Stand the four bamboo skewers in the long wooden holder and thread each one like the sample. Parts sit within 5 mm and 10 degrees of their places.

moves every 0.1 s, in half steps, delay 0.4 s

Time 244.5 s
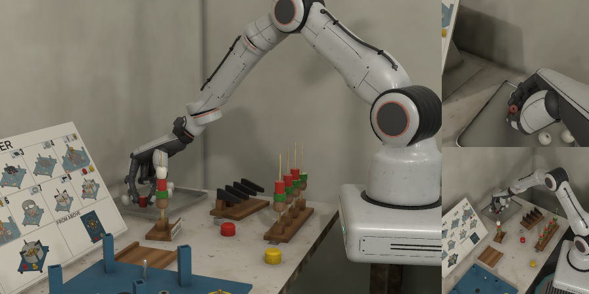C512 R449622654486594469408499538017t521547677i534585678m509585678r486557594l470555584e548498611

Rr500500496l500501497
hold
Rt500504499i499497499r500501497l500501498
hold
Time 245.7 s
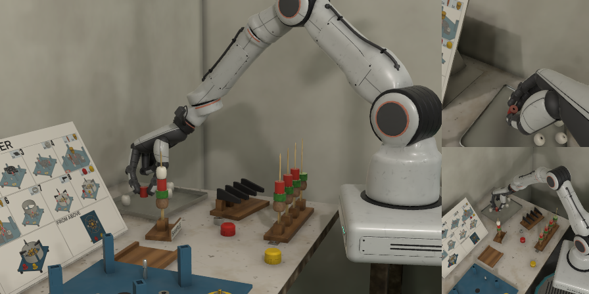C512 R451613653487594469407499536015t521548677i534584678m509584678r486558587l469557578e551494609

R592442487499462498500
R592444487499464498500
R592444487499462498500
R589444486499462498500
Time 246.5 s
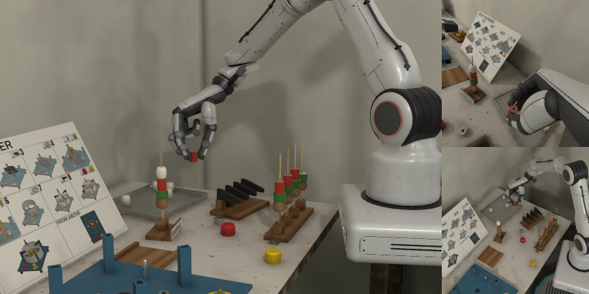C512 R487588648501595469401497488015t521548677i534584678m509584678r486558587l469557578e569479604

R589462486499462498500
R589468485498462496500
R589472486498460496500
R585478486498462496500
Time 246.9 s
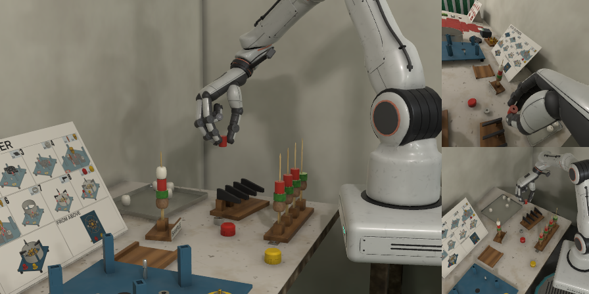C512 R506577646509596472408498462015t521548677i534584678m509584678r486558587l469557578e576475601

R585482486498462496500
R585486486499462498500
R585492486499462498500
R585498486499462498500
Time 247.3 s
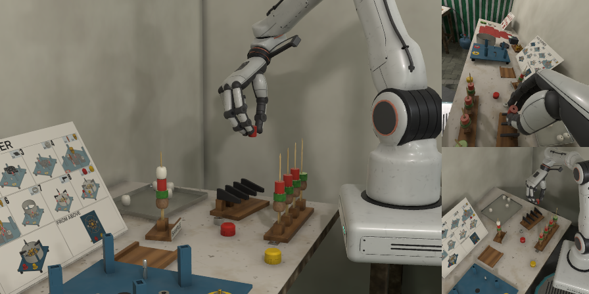C512 R525570643517596477422498437015t521548677i534584678m509584678r486558587l469557578e581472598

R572500488499466498500
R560502490498472496500
R539502494498482496500
R518502496
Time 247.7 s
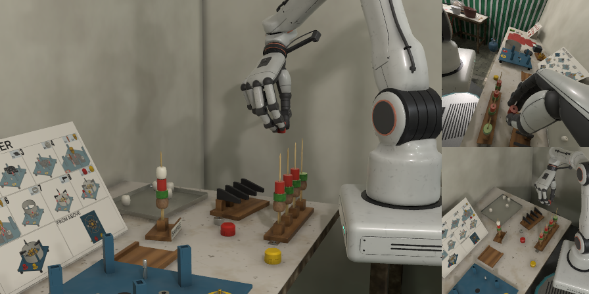C512 R544568641522596483442499418015t521548677i534584678m509584678r486558587l469557578e584470595

Rt499504499i500498500m500498499
hold
hold
R499508498
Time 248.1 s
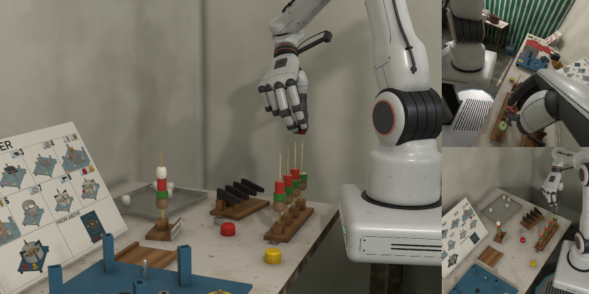C512 R555569639525596487457499410015t521548677i534584678m509584678r486558587l469557578e586469593

R499514498
R500516500
R500512500
hold
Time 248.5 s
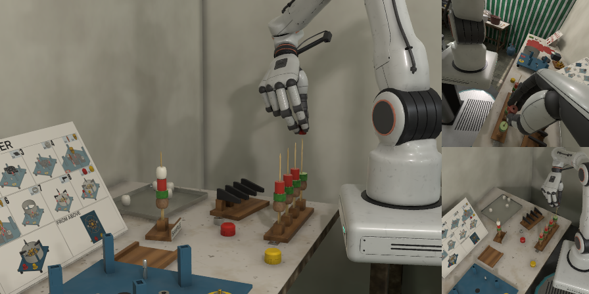C512 R555569639526596487457499410015t521548676i534584678m509584678r486558587l469557578e586469593

R501502497
hold
R501498497501500502500
Rt501504499
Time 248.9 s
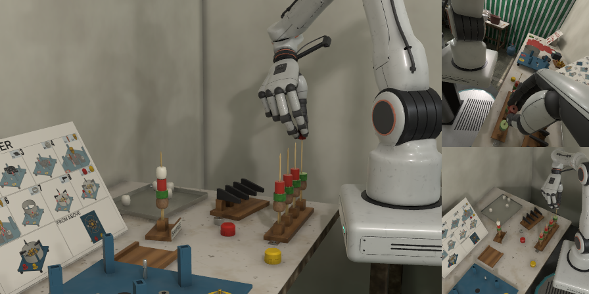C512 R555572639526596486457499410015t521548676i534584678m509584678r486558587l469557578e585470595

hold
R500504500
R500520500
R502540499
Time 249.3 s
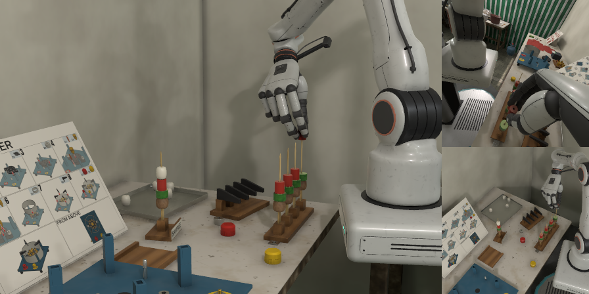C512 R555572639526596487457499410015t521548676i534584678m509584678r486558587l469557578e585470594

R501562497
R501572497
R501568497
R502558499
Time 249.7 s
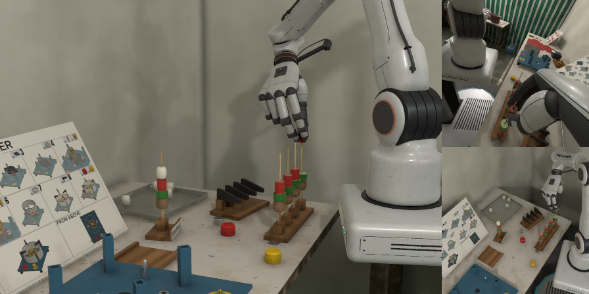C512 R555575639525596487457499410015t521548677i534584678m509584678r486558587l469557578e585470595

R500540500
R499524498t500503499
R501510497t500501500i500499500m500499500
Rt500499500i500501500m500501500
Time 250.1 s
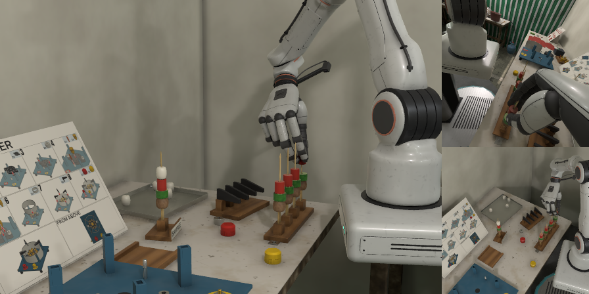C512 R555590639526596486457499410015t521548677i534584678m509584678r486558587l469557578e583473601

Rt500499500i500502500m500502500
Rt500498500i500503500m500503500
Rt500498500i500503500
Ri500503500m500502500r500500501l500500501
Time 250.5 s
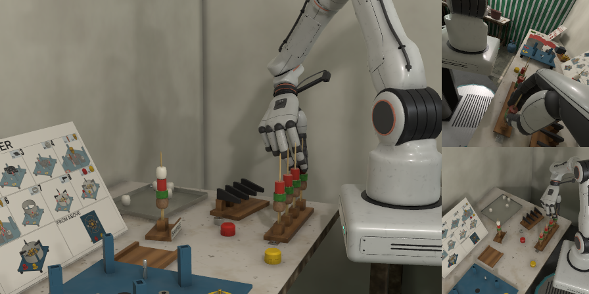C512 R555595639526596487457499410016t521547677i534584679m509585678r486558587l469557578e581475604

Rr500500503l500500502
Rl501498504
Ri500499500r500500503l501498504
Rr500500503l501499504
